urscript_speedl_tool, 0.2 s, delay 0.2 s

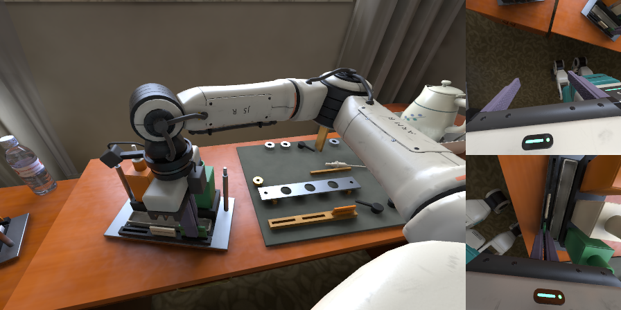R -83 371 238, 6 100 0, 12 0 99, 4. L -367 64 -81, 0 100 0, 83 0 56, 128. Base. Head -34 37. Camera 430, 0 61 79, 100 0 0

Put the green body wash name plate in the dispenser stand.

speedl(in_tool([0.001, 0.001, 0.021, 0.01, 0.04, 0.00]), a=5) # right
rq_move(255) # right
speedl(in_tool([0.000, 0.000, 0.000, 0.00, 0.00, 0.00]), a=5) # left
rq_move(0) # left
set_base([0.000, 0.000, 0.00])
set_head([0.00, 0.00])
